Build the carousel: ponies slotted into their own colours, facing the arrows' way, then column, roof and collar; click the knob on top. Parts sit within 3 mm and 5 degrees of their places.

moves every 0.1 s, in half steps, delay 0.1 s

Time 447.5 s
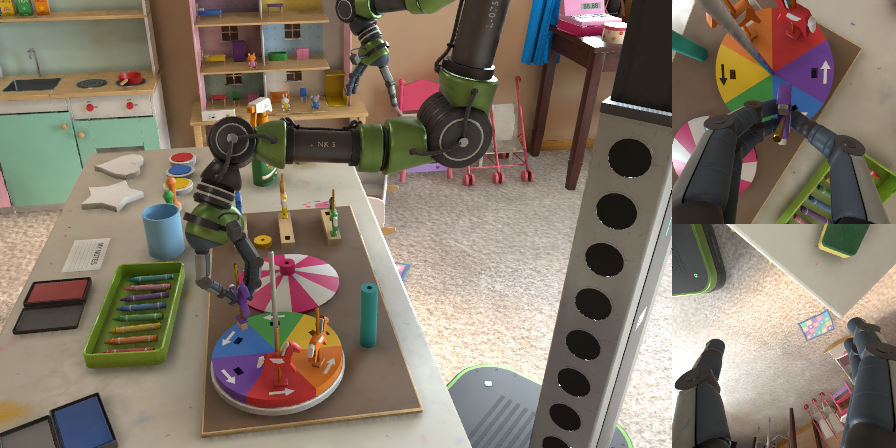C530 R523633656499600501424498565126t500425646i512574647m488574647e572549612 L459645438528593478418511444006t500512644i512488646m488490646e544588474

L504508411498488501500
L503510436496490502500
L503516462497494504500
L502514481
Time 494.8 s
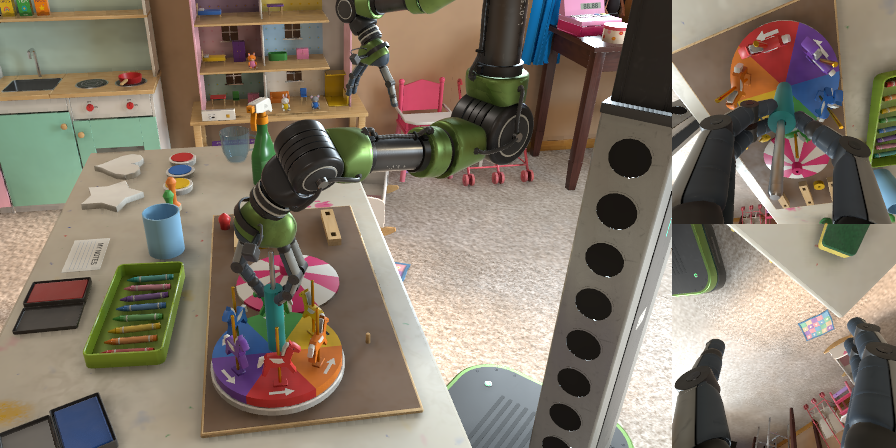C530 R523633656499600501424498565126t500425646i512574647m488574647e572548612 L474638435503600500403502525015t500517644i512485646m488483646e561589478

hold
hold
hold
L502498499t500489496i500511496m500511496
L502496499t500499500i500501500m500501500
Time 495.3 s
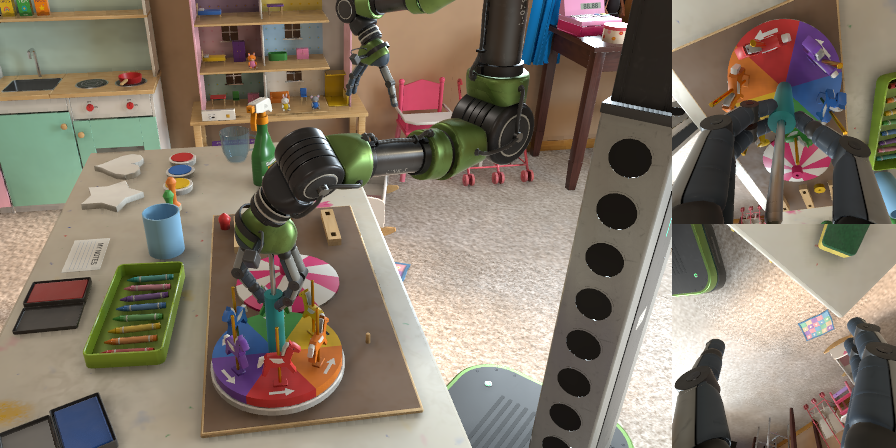C530 R523633656499600501424498565126t500425646i512574647m488574647e572548612 L473640435502600500403502525016t500517644i512485646m488483646e561589479

Lt500501500i500499500m500499500
L502494499t500502500i500497500m500497500
L503486501t500503500i500497500m500497500
L504474503t500508500i500490500m500492500
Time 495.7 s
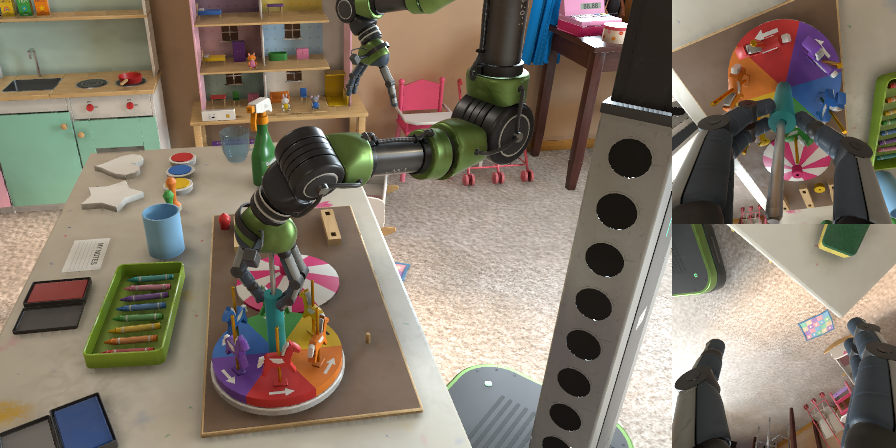C530 R523633656499600501424498565126t500425646i512574647m488574647e572548612 L473639435502600500403502525022t500520645i512482647m488480646e561589479

L505466515500502500500t500511501i500488500m500490500
L506464530500506500500t500508501i500491500m500492500
L509474554500510500500
L510488573500514500500
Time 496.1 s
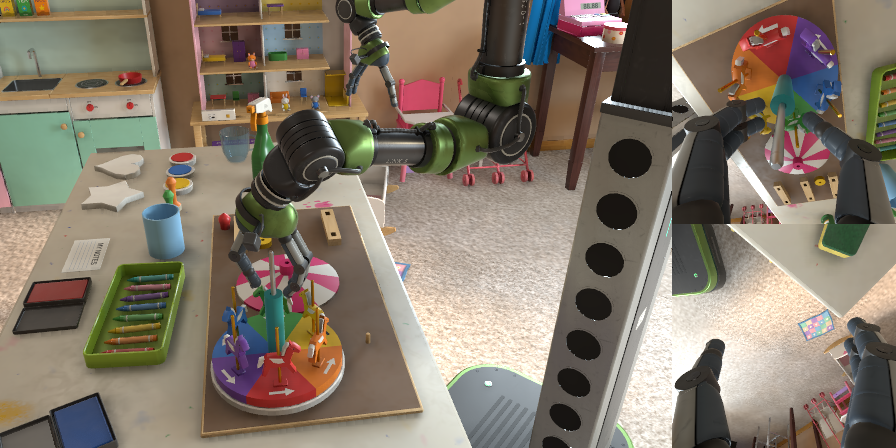C530 R523633656499600501424498565126t500425646i512574647m488574647e572548612 L474633440502600500404502528041t500530646i512471647m488471646e563589480

L509506597500518500500t500501500
L508518613501520502500
L506528623501522502500
L502534624502522504500
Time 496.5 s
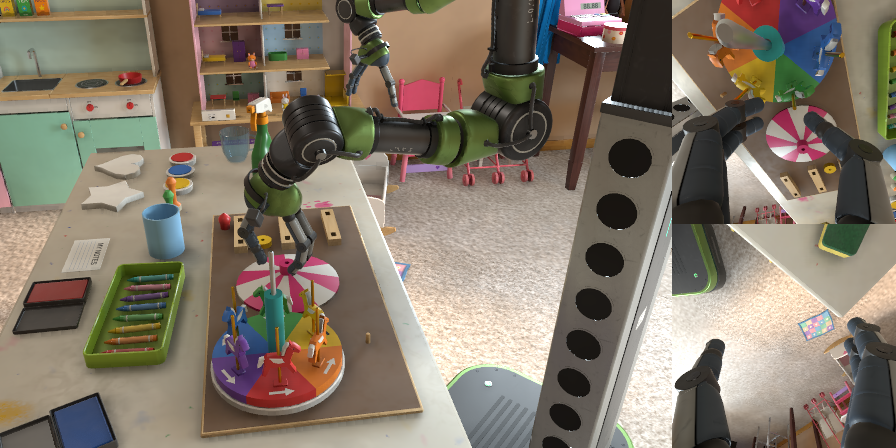C530 R523633656499600501424498565126t500425646i512574647m488574647e572548612 L475636458502600499408502539042t500530646i512471647m488471646e571588481

L500540623502522504500
L499544622504520503500
L498546615504520503500
L499546604503518501500
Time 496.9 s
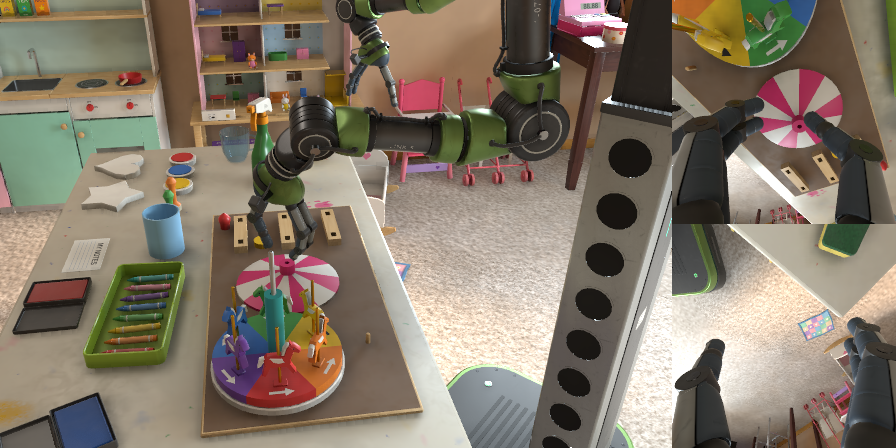C530 R523633656499600501424498565126t500425646i512574647m488574647e572548612 L474643480501600499414501550043t500530646i512471647m488471646e575587477

L499544583503514501500
L500542563503510501500
L501536538
L501530520501504502500
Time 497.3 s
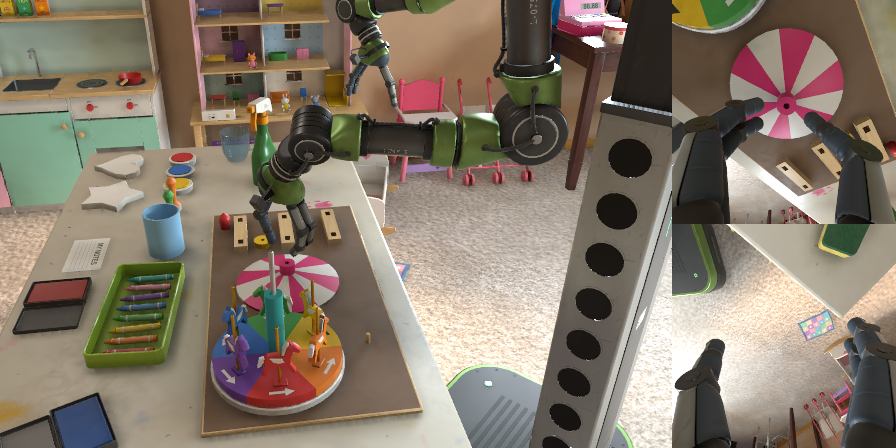C530 R523633656499600501424498565126t500425646i512574647m488574647e572548612 L474651492501600500417501556043t500530646i512471647m488471646e574587475

L502518508
hold
hold
hold
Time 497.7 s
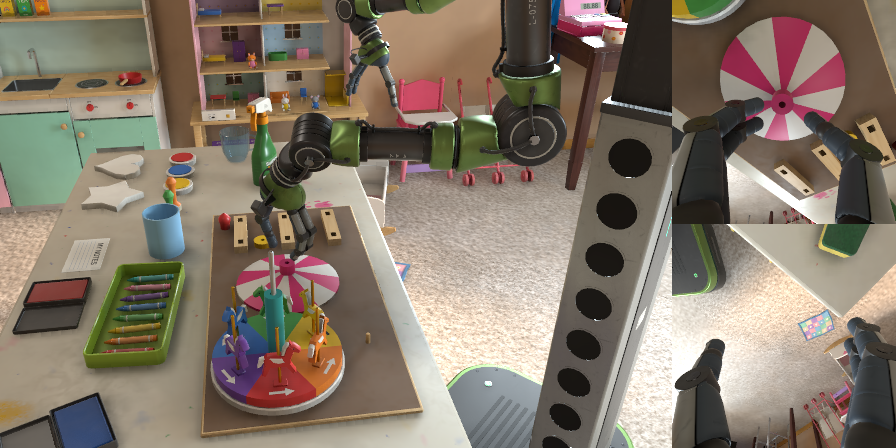C530 R523633656499600501424498565126t500425646i512574647m488574647e572548612 L474653493500600500418500557043t500530646i512471647m488471646e574587474

L501510497
L501524497
L499536498
L500542500
L500540500
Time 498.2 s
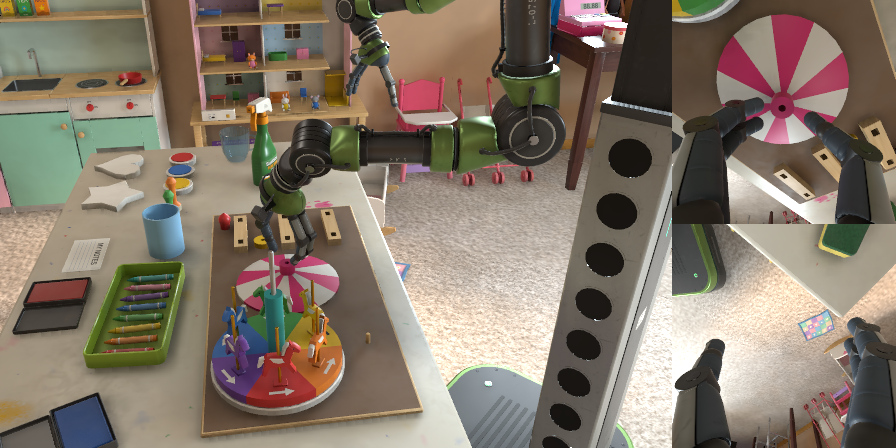C530 R523633656499600501424498565126t500425646i512574647m488574647e572548612 L474657493500600500418500557043t500530646i512471647m488471646e573588475

L502534499
L502520499
L502508499501500502500
hold
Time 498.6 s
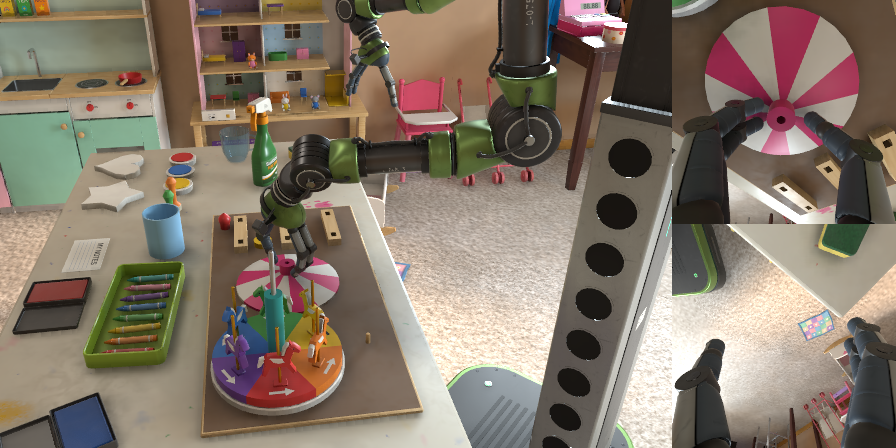C530 R523633656499600501424498565126t500425646i512574647m488574647e572548612 L474663493500600500418500557043t500530646i512471647m488471646e572588475

hold
hold
Lt500495500i500505500m500505500
hold
Lt500495500i500505500m500505500
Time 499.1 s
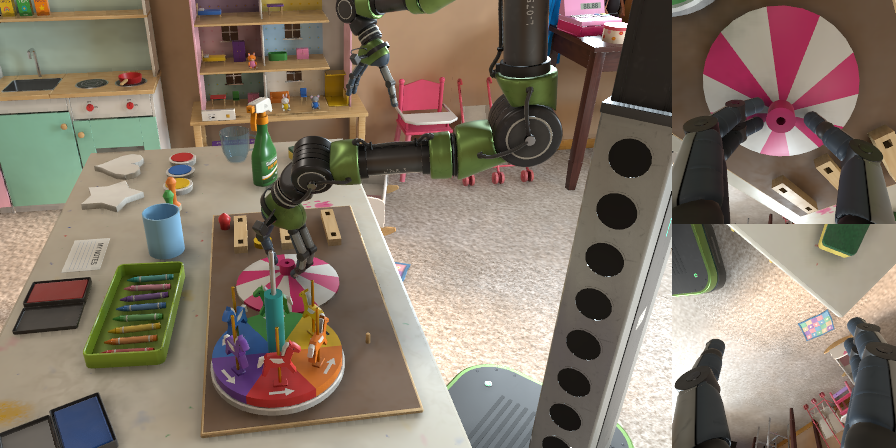C530 R523633656499600501424498565126t500425646i512574647m488574647e572548612 L474663493500600500418500557038t500528646i512473647m488472646e573588475

Lt500495500i500505500m500505500
Lt500495500i500505500m500505500
Lt500495500i500505500m500505500
Lt500495500i500505500m500505500
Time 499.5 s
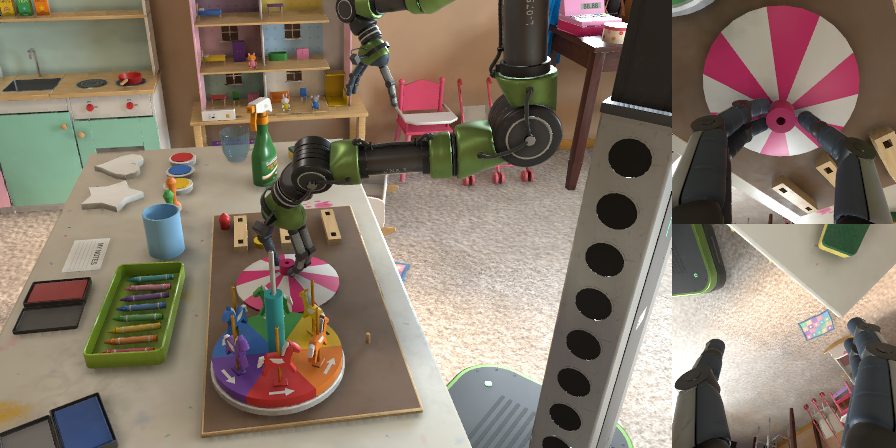C530 R523633656499600501424498565126t500425646i512574647m488574647e572548612 L474663493500600500418500557027t500522646i512478647m488478646e573588475

Lt500495500i500501500m500501500
Lt500495499i500505499m500504499
Lt500484493i500514495m500513495
Lt500474486i500523490m500522491
Lt500471484i500525489m500524490
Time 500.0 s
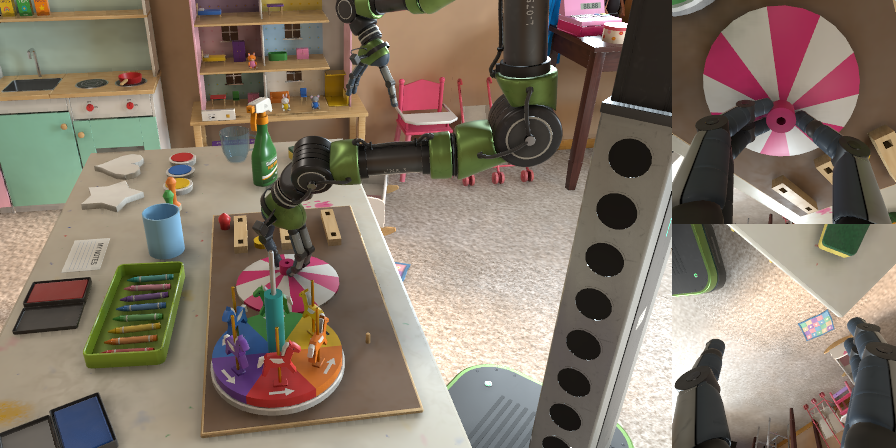C530 R523633656499600501424498565126t500425646i512574647m488574647e572548612 L474663493500600500418500557020t500518645i512481647m488481646e573588475

L501492497i500525489m500525490
L501482497
L500462496
L499440494500502500500
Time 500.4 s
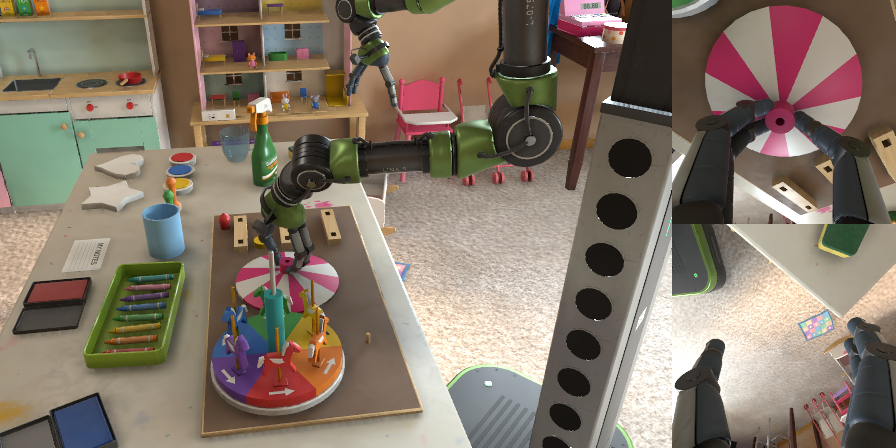C530 R523633656499600501424498565126t500425646i512574647m488574647e572548612 L474661493500600500418500557019t500517644i512481646m488480646e573588475

L497416486499502498500
L495394476496502497500
L491382464496504496500
L486376455493504495500
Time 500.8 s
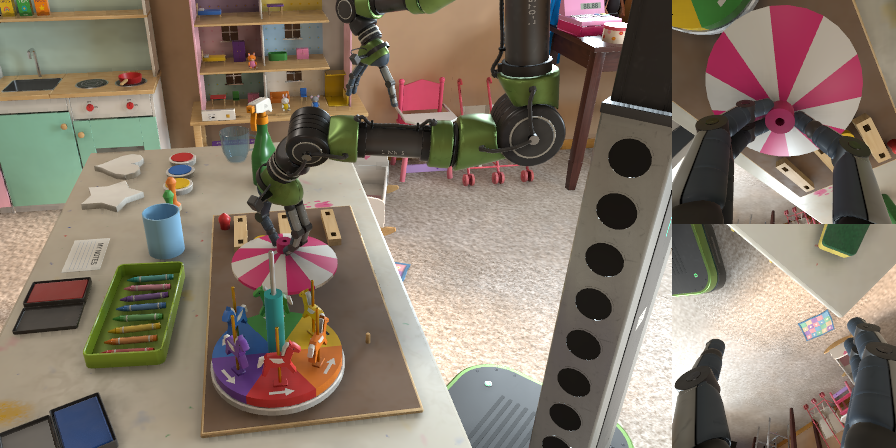C530 R523633656499600501424498565126t500425646i512574647m488574647e572548612 L473644490501600499419501558019t500517644i512481646m488480646e573588475

L484376446493504495500
L484378437493504495500
L486384429494504496500
L487388421496504496500
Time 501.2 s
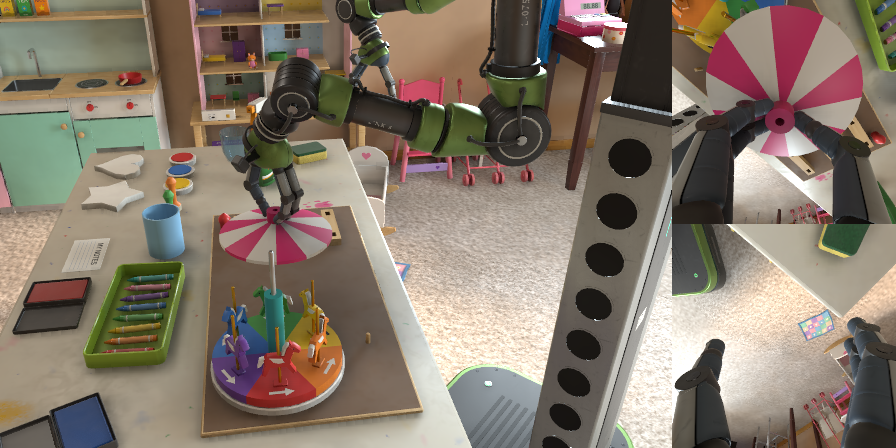C530 R523633656499600501424498565126t500425646i512574647m488574647e572548612 L470624479504600495420506560019t500517644i512481646m488480646e566588477

L490394413496502496500
L494402404
L501416392
L507432382500498500500
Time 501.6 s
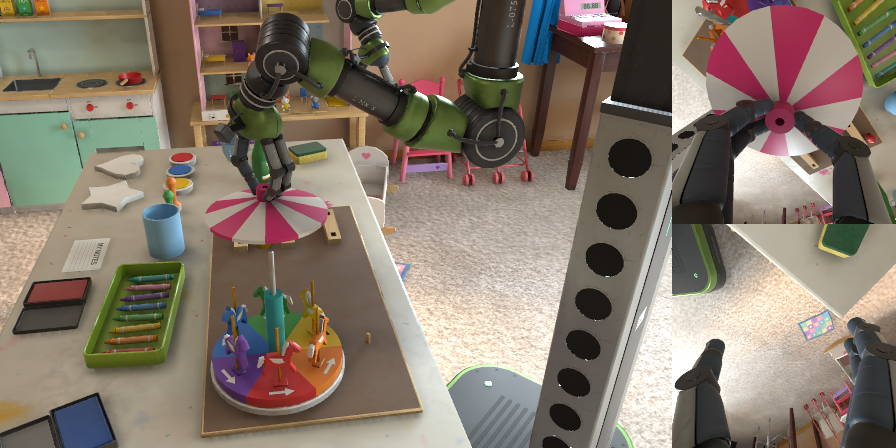C530 R523633656499600501424498565126t500425646i512574647m488574647e572548612 L469607463505600493421508561019t500517644i512481646m488480646e555589475

L515452378503496501500
L519472383505494502500t500474487m500526489
L523492399505494502500
L521506418504494503500
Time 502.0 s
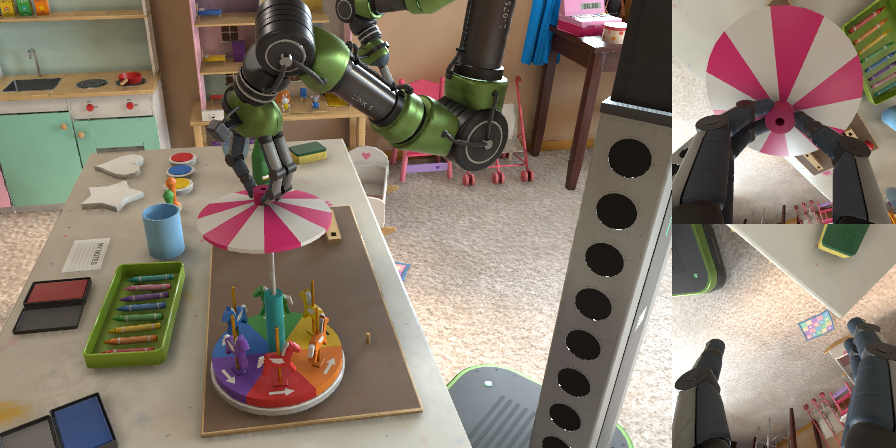C530 R523633656499600501424498565126t500425646i512574647m488574647e572549612 L471601443504600496419505559019t500517644i512481646m488480646e548588471

L516518443504496503500
L511522468
L506520486501500502500
hold
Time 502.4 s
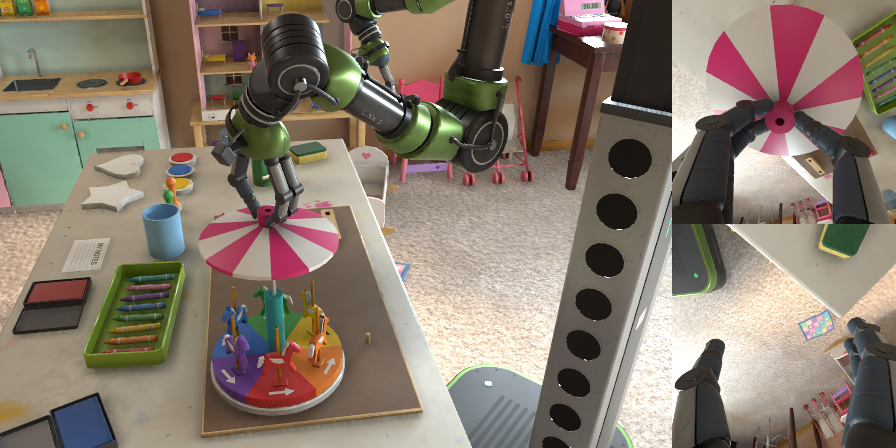C530 R523633656499600501424498565126t500425646i512574647m488574647e572548612 L473605436503600498418503557019t500517644i512481646m488480646e549588470

hold
hold
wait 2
L503502501501500497500
L501506502
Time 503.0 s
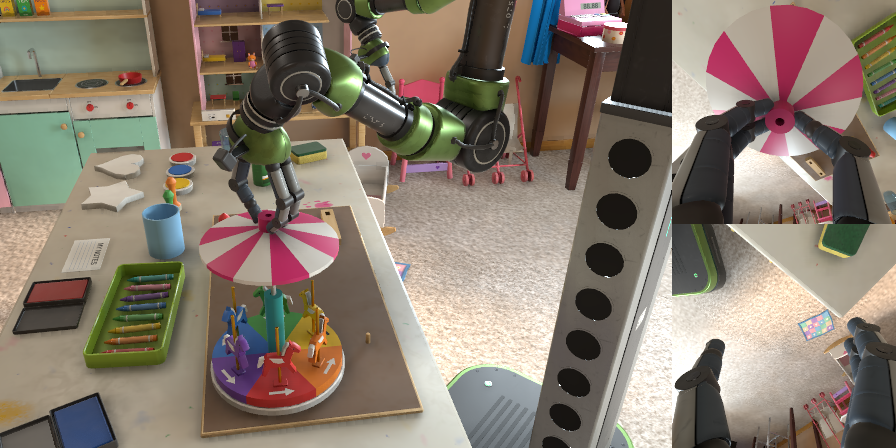C530 R523633656499600501424498565126t500425646i512574647m488574647e572548612 L473606436503600498418503557019t500517644i512481646m488480646e549588470

L501510502501500497500
L502510499
L502508499
L504508498
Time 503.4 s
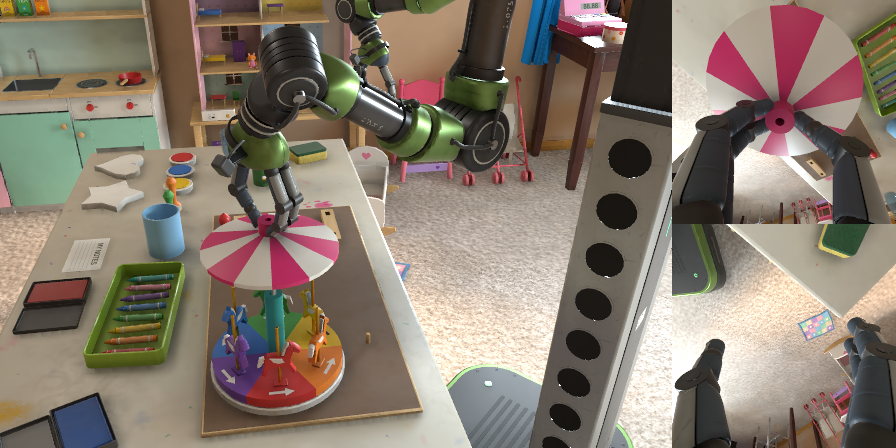C530 R523633656499600501424498565126t500425646i512574647m488574647e572548612 L473608436504600499418504557019t500517644i512481646m488480646e549588471

L503512501
L504514500
L503510501
hold
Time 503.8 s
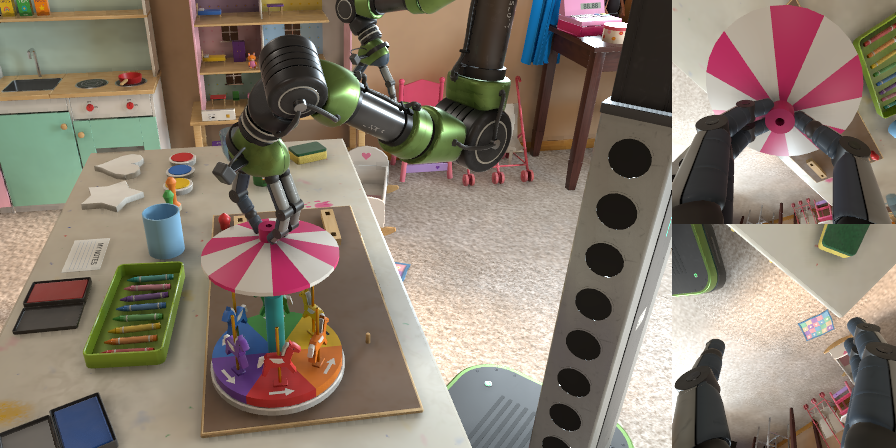C530 R523633656499600501424498565126t500425646i512574647m488574647e572548612 L473610436504600499418504557019t500517644i512481646m488480646e550589471

L502498499500500500500
Li500526489m500527488
hold
L503498501
L503512501
L503528501
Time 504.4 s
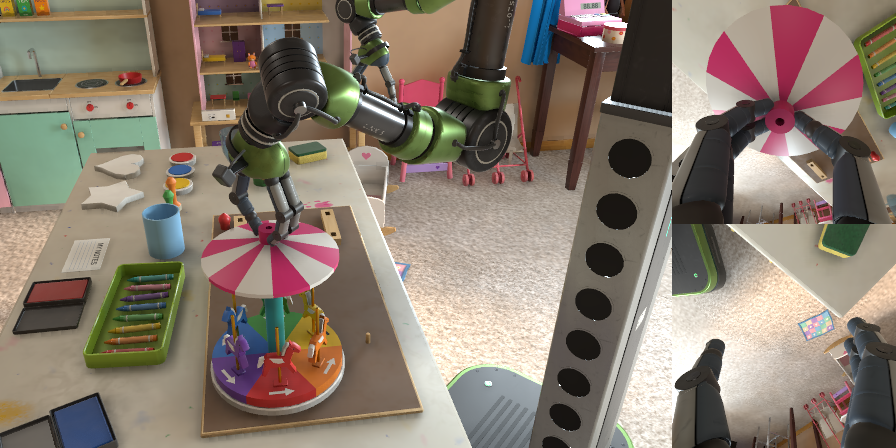C530 R523633656499600501424498565126t500425646i512574647m488574647e572548612 L473611436505600499418504557019t500517644i512481646m488480646e551589471

L504544498
L504554500
L504554500
L503548501
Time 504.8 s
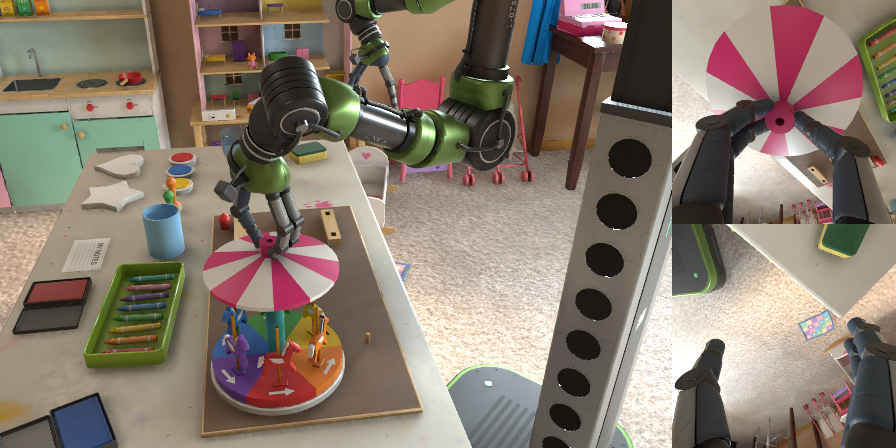C530 R523633656499600501424498565126t500425646i512574647m488574647e572548612 L473619436505600499418505557019t500517644i512481646m488480646e553589473

L502538499
L502530499
L502522499
hold
